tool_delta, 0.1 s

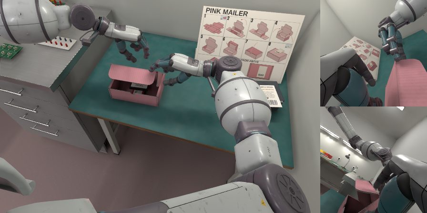R -1 577 553, -72 67 18, -65 -74 16, 38, tips 21 18 153, 21 99 155, 9 54 93. L -86 567 650, 32 95 2, -95 32 -8, 17, tips 21 -32 153, 23 -84 155, 9 -54 93. Base. Camera 740, 0 82 58, 100 0 0

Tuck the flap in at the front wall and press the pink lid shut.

R518495484497489512499t500499500i500500500m500500500 L510486516496500500501t500500500i500500500m500500500 B500500500
